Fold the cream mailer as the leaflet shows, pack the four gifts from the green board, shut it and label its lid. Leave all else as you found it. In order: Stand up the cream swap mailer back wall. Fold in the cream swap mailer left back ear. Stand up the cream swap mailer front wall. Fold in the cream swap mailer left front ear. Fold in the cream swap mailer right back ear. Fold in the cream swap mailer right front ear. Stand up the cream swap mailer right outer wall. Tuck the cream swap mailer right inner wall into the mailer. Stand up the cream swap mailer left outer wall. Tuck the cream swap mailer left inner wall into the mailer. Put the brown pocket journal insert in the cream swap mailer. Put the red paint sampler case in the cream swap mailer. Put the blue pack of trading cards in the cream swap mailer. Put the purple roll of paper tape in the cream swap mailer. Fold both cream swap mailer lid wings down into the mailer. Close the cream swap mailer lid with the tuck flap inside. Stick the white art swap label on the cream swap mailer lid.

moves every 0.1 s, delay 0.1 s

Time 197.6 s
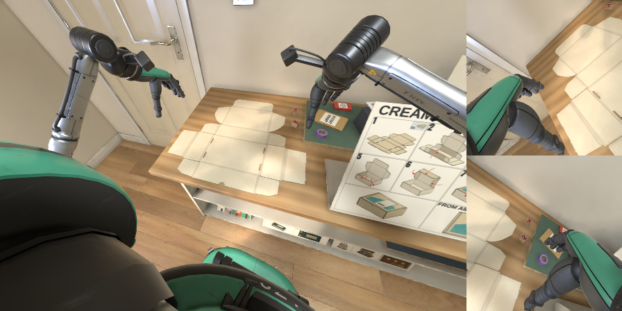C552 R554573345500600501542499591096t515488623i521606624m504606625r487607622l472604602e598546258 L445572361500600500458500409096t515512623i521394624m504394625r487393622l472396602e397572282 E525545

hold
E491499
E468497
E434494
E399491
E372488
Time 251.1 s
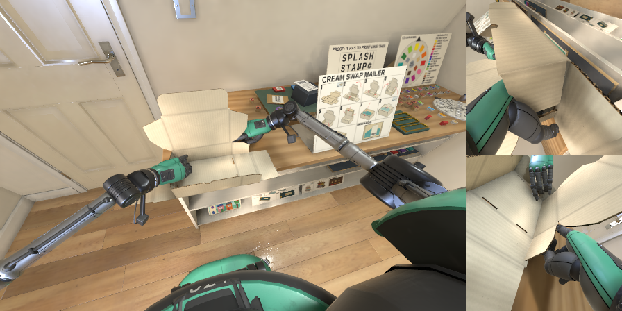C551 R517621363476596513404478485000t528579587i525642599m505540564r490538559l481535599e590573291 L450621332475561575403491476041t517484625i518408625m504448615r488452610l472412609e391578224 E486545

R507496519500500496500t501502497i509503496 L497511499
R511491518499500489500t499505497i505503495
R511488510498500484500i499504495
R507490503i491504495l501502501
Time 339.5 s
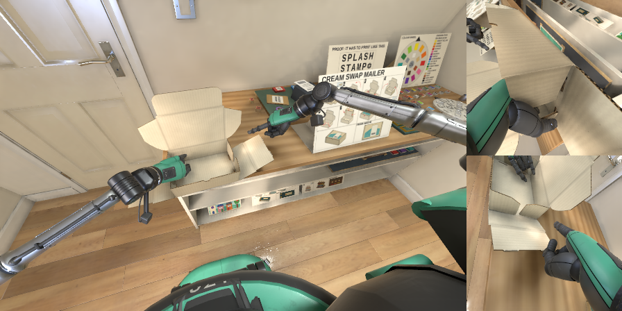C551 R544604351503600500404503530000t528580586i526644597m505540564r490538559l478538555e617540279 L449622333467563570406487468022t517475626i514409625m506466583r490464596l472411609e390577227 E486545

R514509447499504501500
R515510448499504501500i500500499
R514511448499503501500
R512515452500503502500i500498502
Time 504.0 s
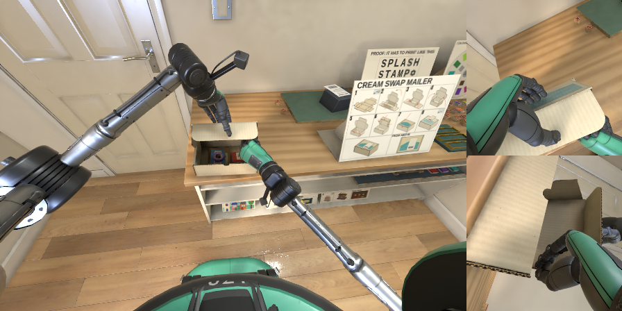C551 R519600347520520596406477525000t514535624i523547624m507553625r490543556l478542551e586599230 L497580345533593481507478403065t516495625i521415625m504414625r488414622l472412609e417562285 E496545

Rt501498500i500502500m501502500 Lt498492500
Rt501499500i500503500m501503500 Lt498492500
Rt501497500i500506500m500505500r500500501 Lt498492500
Rt502492499i501513501m500511500r500500503l500500503 Lt498492500
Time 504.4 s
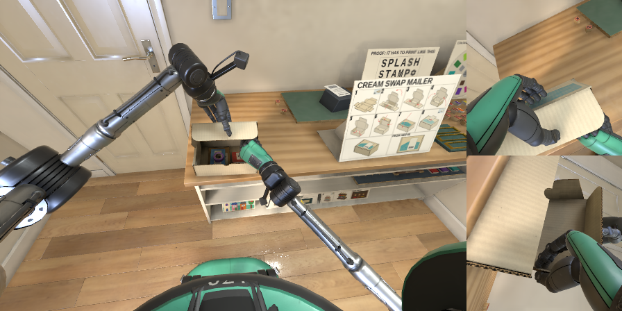C551 R519601348521520596406477525009t514530625i523551624m508557625r490543557l478542551e586599230 L497580345533593481507478403063t515493625i521415625m504414625r488414622l472412609e417562285 E496545

Rt502492499i501514501m499510500r500498506l501497506 Lt498492500
Ri500511502r500499503l501497509 Lt498492500
Rt500500501r500498505l500498506
Rt499504501m499500501r500498503l500499506
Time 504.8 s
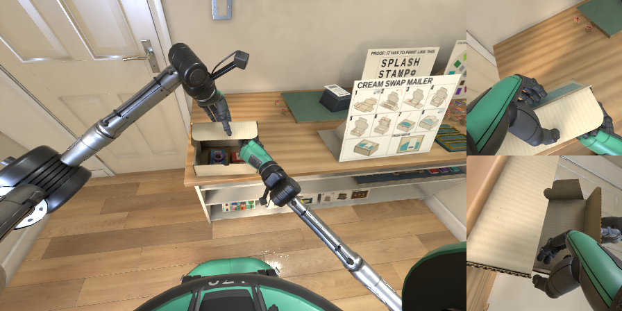C551 R519601348521520596406477525026t516524624i524564625m507566625r490542561l479539559e586599230 L497580345533593481507478403062t515492625i521415625m504414625r488414622l472412609e417562285 E496545

Ri500501500r500498503l500500505
Rr500500502
R499499499r500500502l500500503
R497497489l500500501
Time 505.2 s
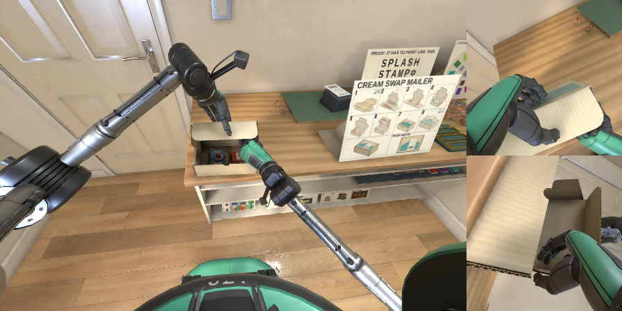C551 R519601348521520596406477525022t515528625i524565625m506565626r490540565l479539563e586599230 L497580345533593481507478403062t515492625i521415625m504414625r488414622l472412609e417562285 E496545

R495494477 Lt497492499
R498491468l500500498
R504490467l500501499
R523492476l500501498 Lt498495500
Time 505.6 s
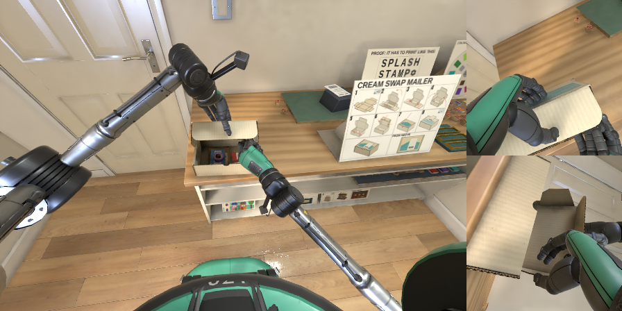C551 R519597337520521596406477525022t515528625i524565625m506565626r490540566l479539563e588598221 L497580345533593481507478403058t514488624i521415625m504414625r488414622l472412609e417562285 E496545

R542494488l500500499
R547495497l500500498 L499509504501500500500t499499500
R540496499 L499518509502501500500t499500500m500501500
R524498500l500500498 L499523508503501500500
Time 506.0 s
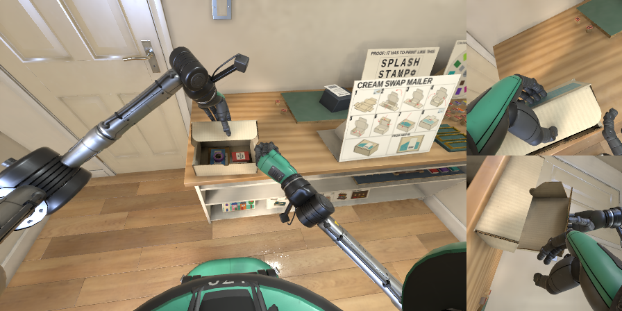C551 R536595333520521596406477525022t515528625i524565625m506565626r490540566l479539561e599589214 L497584347532593483506480402059t514489624i521415625m504414625r488414622l472412609e417563284 E496545

R510499500 L499523504504500501500t500500501
L499521497508500501500
L500518492512500501500t501499500r499501500
L500516488515500501500e483510484
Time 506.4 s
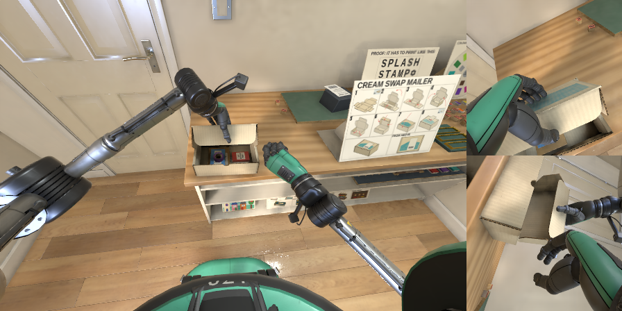C551 R538595333521521595406477525022t515528625i524565625m506565626r490540566l479539560e600588213 L497591346531595495506493400064t514493625i521415625m504414625r487414621l472412609e414567280 E496545

L500515488516500501500t501498500i500502500l500503500
L500516488515500501500t501493500i500505500m500502500r500501500l500506500
L500516489515500501500
L501516489515500501500t500492500i500504500m500503500l500503500
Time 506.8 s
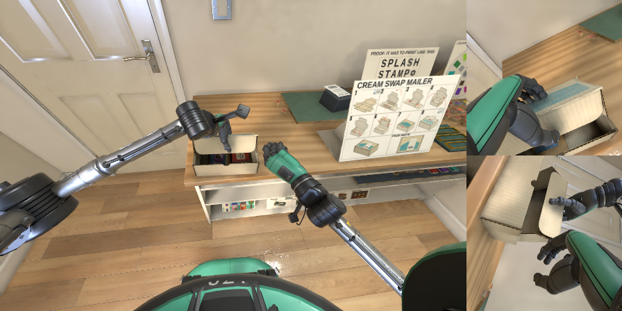C551 R538595333521521595406477526022t515528625i524565625m506565626r490540566l479539560e600588213 L497595343530594514506512401062t515493624i521419625m504413625r487413621l472418610e409571274 E496545

L501517490515500501500t500493500
L501517490514500501500t500496500i500501500m500503500r500501500
L501516490513501500500t500498500i500499500
L501511492508501500500m500503500r500501500
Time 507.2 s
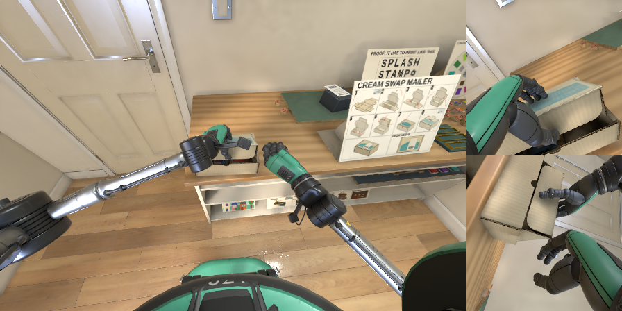C551 R538595333521521595406477526022t515528625i524565625m506565626r490540566l479539560e600588213 L497601340529590533506533406063t515493624i521418625m504412625r488412621l472418610e406576267 E496545

L500506495503500500500t500499500r500501500
Lt500496500i500501500m500505500l500498500
Lt500493500i500503500m500506499
Lt500491500
L501501499498500500500l500499500
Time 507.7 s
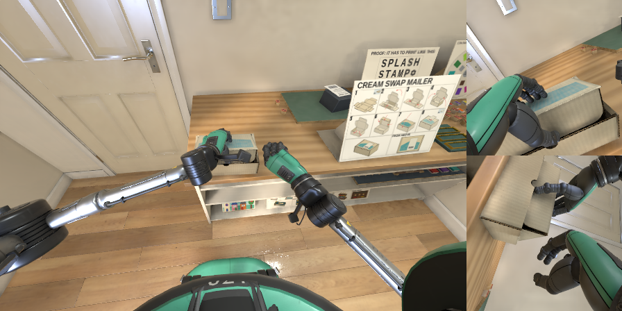C551 R538595333521521595406477526022t515528625i524565625m506565626r490540566l479539560e600588213 L497602339529589536506536407065t515495624i521417625m504411625r488411621l472416610e406578266 E496545

L504499500493500499500
L506498501489500499500l500499500
L507498501487500499500t500493500m500506500e508493514
L507499501487500499500t501494500r500501500l500499500
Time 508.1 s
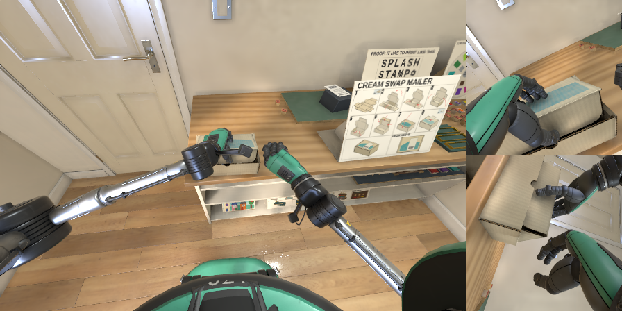C551 R538595333521521595406477526022t515528625i524565625m506565626r490540566l479539560e600588213 L499601339529591528506527404063t514493624i521419625m504412625r487411621l472415610e408576269 E496545

L504499500486500499500t501496500i500500501
L502501500486500499500t501497500i500499500m500505500l500499500
L501501499486500499500t501498500l500499500
L501503499486500499500r500501501
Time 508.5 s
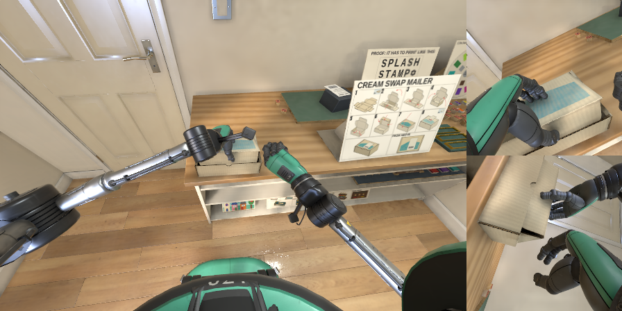C551 R538595333521521595406477526022t515528625i524565625m506565626r490540566l479539560e600588213 L500600339530595510507509401064t514494624i521419625m504411625r488410621l472414610e411574273 E496545

L501504497486500499500i500499500l500499500
L500506497486500499500
L500510496487500499500r500501500
L500512496490500499500i500497500m500499500r500507500l500499500
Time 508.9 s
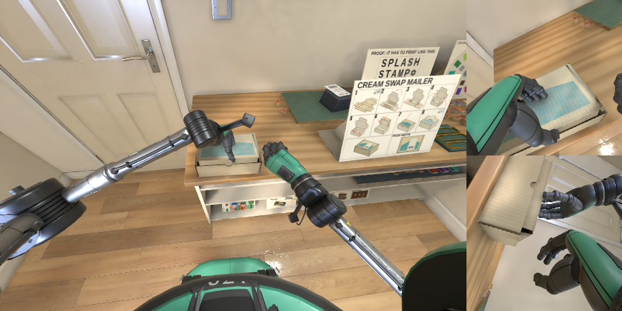C551 R538595333521521595406477526022t515528625i524565625m506565626r490540566l479539560e600588213 L500601337531595495507493400060t515492624i521418625m504416625r488407622l472413610e413573275 E496545

L500509497494500499500r500509500
L500504498i500497500r499509500
Lr499510500
Lm500500501r499508501
